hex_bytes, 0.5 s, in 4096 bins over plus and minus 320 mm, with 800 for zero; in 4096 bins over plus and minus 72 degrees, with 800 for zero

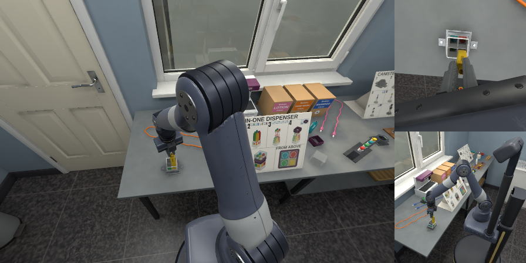R -120 627 419, -2 100 4, 88 0 47, 12. Base. Head -6 49. Camera 774, 0 75 66, 100 0 0

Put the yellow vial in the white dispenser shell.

7FC80284F7FC8057F9FF5800800800800800
